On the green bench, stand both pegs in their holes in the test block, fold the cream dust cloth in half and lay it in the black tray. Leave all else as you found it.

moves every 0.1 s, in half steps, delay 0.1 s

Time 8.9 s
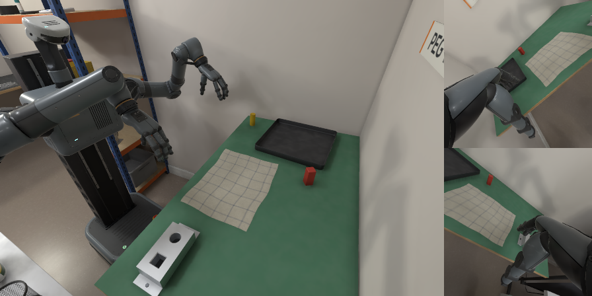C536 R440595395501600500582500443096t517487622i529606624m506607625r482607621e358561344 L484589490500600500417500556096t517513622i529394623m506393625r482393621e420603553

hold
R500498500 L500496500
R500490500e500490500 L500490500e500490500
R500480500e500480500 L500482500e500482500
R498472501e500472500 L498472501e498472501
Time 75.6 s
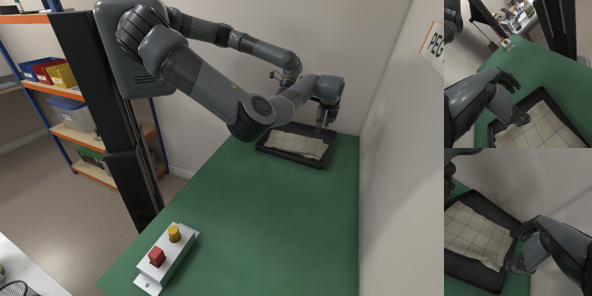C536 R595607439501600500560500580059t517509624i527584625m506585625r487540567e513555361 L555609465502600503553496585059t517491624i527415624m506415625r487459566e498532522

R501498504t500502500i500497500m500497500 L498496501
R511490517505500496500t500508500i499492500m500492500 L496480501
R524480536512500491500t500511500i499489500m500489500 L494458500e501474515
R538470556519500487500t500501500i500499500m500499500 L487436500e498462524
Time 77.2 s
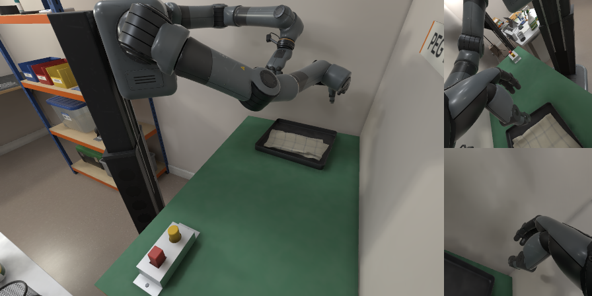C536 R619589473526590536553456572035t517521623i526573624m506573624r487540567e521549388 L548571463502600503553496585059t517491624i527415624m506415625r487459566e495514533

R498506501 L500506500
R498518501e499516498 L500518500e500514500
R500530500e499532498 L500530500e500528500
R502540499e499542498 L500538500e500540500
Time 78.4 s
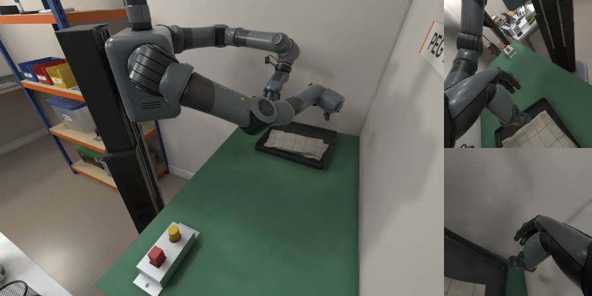C536 R619613473526590536553456572035t517521623i526573624m506573624r487540567e521572389 L548595463502600503553496585059t517491624i527415624m506415625r487459566e495537533

R500544500e500544500 L498546501e500546500
R500544500e500544500 L498544501e500546500
R500544500e500546500 L500544500e500544500
R499542498e499546498 L500542500e500544500
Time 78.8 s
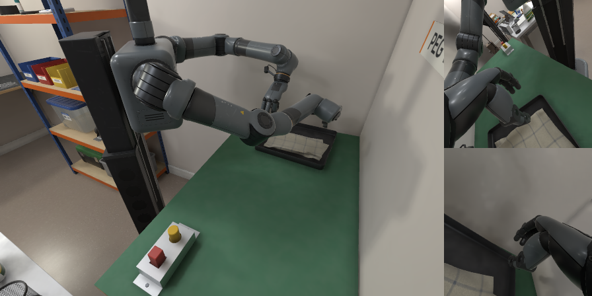C536 R619623473526590536553456572035t517521623i526573624m506573624r487540567e521581389 L548605464502600503553496585059t517491624i527415624m506415625r487459566e495547533

R499542498e499544498 L500540500e500542500
R500536500e501542497 L499536498e500540500
R500524500e500536496 L500524500e500532500
R500510500 L500510500
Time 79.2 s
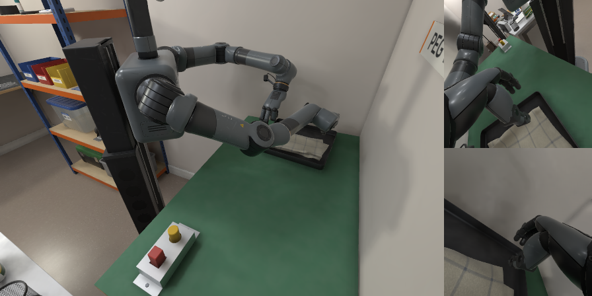C536 R619631473526590536553456572035t517521623i526573624m506573624r487540567e521590388 L548613463502600503553496585059t517491624i527415624m506415625r487459566e495556533

hold
hold
hold
hold
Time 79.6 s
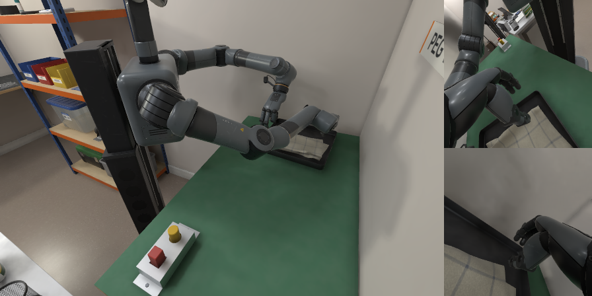C536 R619632473526590536553456572035t517521623i526573624m506573624r487540567e521591388 L548614463502600503553496585059t517491624i527415624m506415625r487459566e495556533

hold
R498508501
R498516501
R498522501
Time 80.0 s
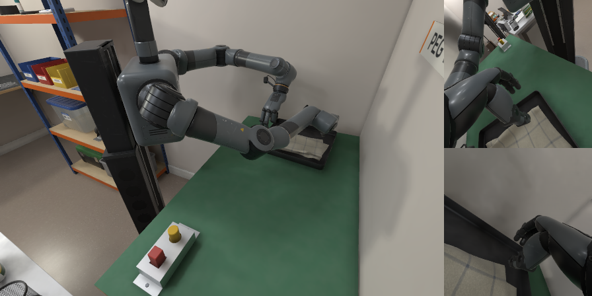C536 R618633473526590535553456572035t517521623i526573624m506573624r487540567e520591389 L548614463502600503553496585059t517491624i527415624m506415625r487459566e495556533

R500520500
R500518500
R500512500
R498510501
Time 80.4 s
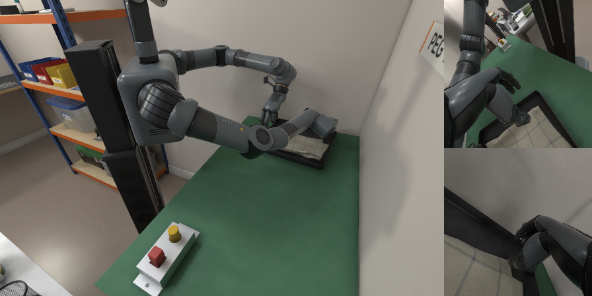C536 R618637473526590536553456572035t517521623i526573624m506573624r487540567e520591390 L548614463502600503553496585059t517491624i527415624m506415625r487459566e495556533

R500506500
R500506500
hold
hold
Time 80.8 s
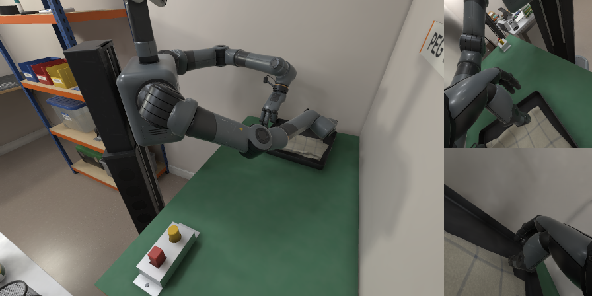C536 R618638473526590536553456572034t517522623i526573624m506573624r487540567e520591391 L548614463502600503553496585059t517491624i527415624m506415625r487459566e495556533

Rt499498501
hold
Rt499497501
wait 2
R501506497t500496500
R502506493
R504504488
R505504485t499495501
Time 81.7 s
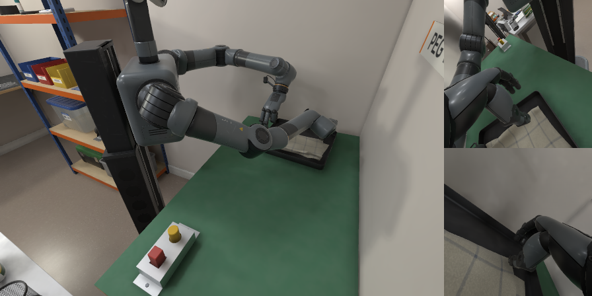C536 R619638472526590535553456572034t517522623i526573624m506573624r487540567e520591390 L548614463502600503553496585059t517491624i527415624m506415625r487459566e495556533

R505504483
R505504483
R504506488
Rt499495500
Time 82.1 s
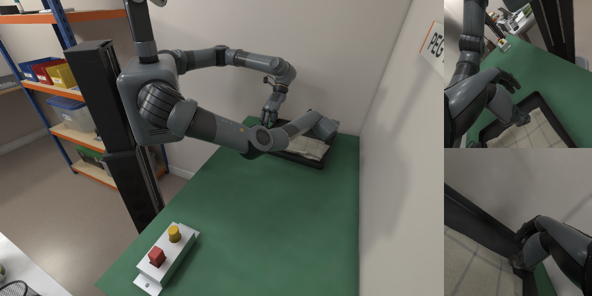C536 R620638470526590536553456572035t517521624i526573624m506573624r487540567e520591389 L548614463502600503553496585059t517491624i527415624m506415625r487459566e495556533

R500506496
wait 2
R500506496
R504506492
R507504489
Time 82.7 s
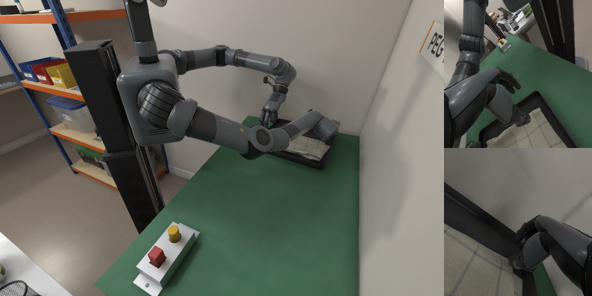C536 R620638469526590536553456572035t517521623i526573624m506573624r487540567e521591389 L548614463502600503553496585059t517491624i527415624m506415625r487459566e495556533

R508504486
R509506484
R507504485
R506504487
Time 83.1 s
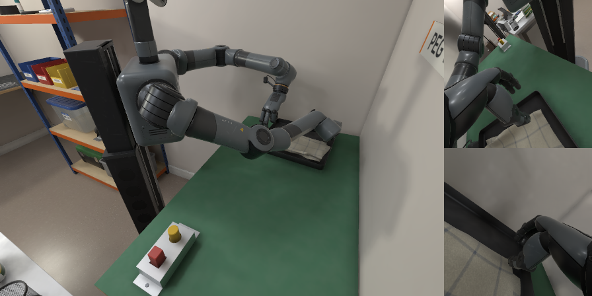C536 R621638467526590536553456572035t517520623i526573624m506573624r487540567e521590388 L548614463502600503553496585059t517491624i527415624m506415625r487459566e495556533

hold
hold
hold
R500506494
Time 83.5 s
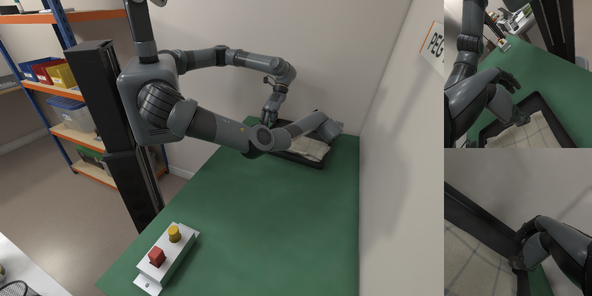C536 R622638466526590536553456572036t517520623i526573624m506573624r487540567e521590388 L548614463502600503553496585059t517491624i527415624m506415625r487459566e495556533

R498504490
R497504486
R497506486t499496501
R498506488
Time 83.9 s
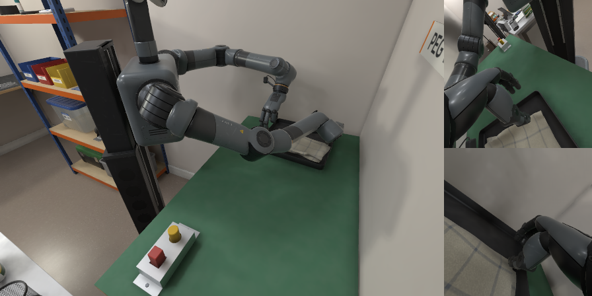C536 R621638464526590536553456572036t517520623i526573624m506573624r487540567e521591386 L548614463502600503553496585059t517491624i527415624m506415625r487459566e495556533

hold
hold
hold
R500478500t499495500i500501500m500501500
R497454499t499488500i501506500m500507500
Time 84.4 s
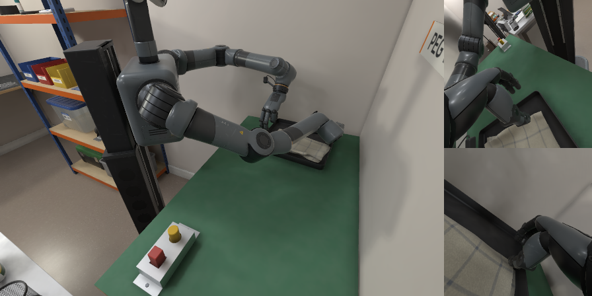C536 R621638463526590535553456572036t517520624i526573624m506573624r487540567e521591384 L548614463502600503553496585059t517491624i527415624m506415625r487459566e495556533

R487432494497500503500t500488499i501512500m500512500
R474424486494500507500t501493499
R459426477488500509500
R450434469483500513500
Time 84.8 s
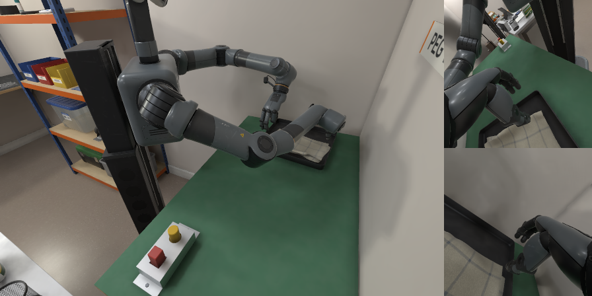C536 R617623461523592532555460574059t516508623i527584624m506584625r487540567e521590374 L548614463502600503553497585059t517491624i527415624m506415625r487459566e495556533

R445442467480500514500
R443444466480500516500
R443446466480500516500
R445446467482498515500
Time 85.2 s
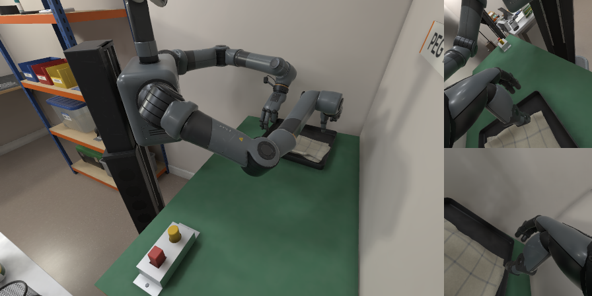C536 R605610453514597519558477578060t517508623i527585624m506585624r487540567e521587364 L548614463502600503553497585059t517491624i527415624m506415625r487459566e495556533

R455456472483498513500
R469470480488500509500
R484484491494500507500
hold
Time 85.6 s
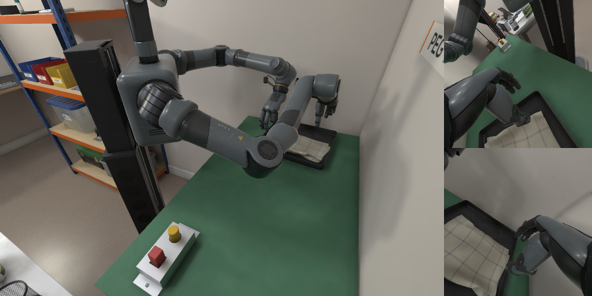C536 R596602447507599509559489580060t517508623i527585624m506585624r487540567e521583360 L548614463502600503553496585059t517491624i527415624m506415625r487459566e495556533

hold
R500500500
hold
hold
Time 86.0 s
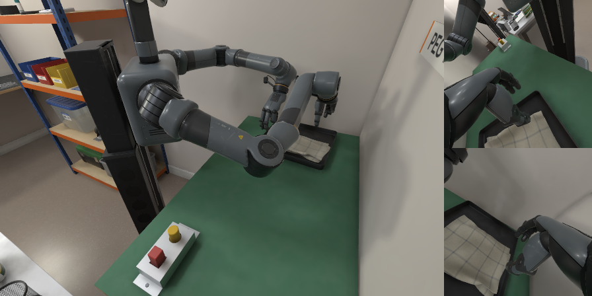C536 R596602447506599508559490580060t517508623i527585624m506585624r487540567e521583360 L548614463502600503553496585059t517491624i527415624m506415625r487459566e495556533

hold
hold
hold
hold
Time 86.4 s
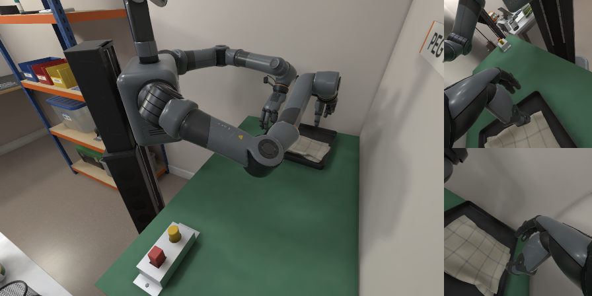C536 R596602447506599508559490580060t517508623i527585624m506585624r487540567e521583360 L548614463502600503553496585059t517491624i527415624m506415625r487459566e495556533

hold
hold
hold
hold
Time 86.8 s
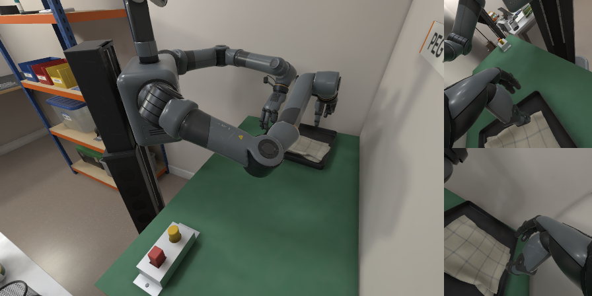C536 R596602447506599508559490580060t517508623i527585624m506585624r487540567e521583360 L548614463502600503553496585059t517491624i527415624m506415625r487459566e495556533

done
